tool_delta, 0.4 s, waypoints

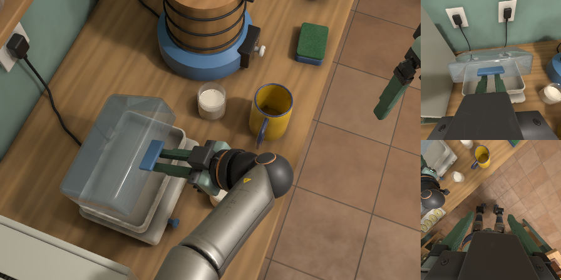R 274 593 330, 0 100 0, 92 0 40, 80. L -84 816 328, -77 55 33, 39 0 92, 16. Camera 1001, 0 91 41, 100 0 0

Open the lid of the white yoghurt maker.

R500500500 L577499519501502501499
